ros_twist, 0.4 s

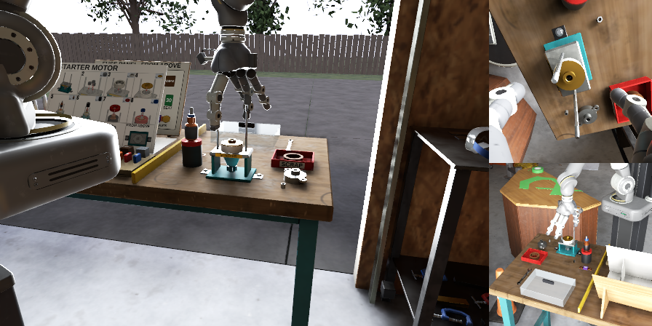R 511 -61 161, 0 0 -100, 100 0 0, 115, tips 0 -73 177, 30 124 157, 0 65 178, -30 125 157. Base. Camera -167 -529 329, 79 50 -34, 54 -84 1

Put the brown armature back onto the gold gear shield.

twist: {linear: {x: 0.000, y: 0.008, z: 0.109}, angular: {x: 0.00, y: 0.00, z: 0.00}}
gripper: {position: 0.085}
thumb: {thumb_x: 0.000, thumb_y: 0.024, thumb_z: -0.001}
index: {index_x: 0.000, index_y: 0.000, index_z: 0.000}
middle: {middle_x: 0.000, middle_y: -0.036, middle_z: 0.000}
ring: {ring_x: 0.000, ring_y: 0.000, ring_z: 0.000}
cmd_vel: {linear: {x: 0.000, y: 0.000}, angular: {z: 0.000}}
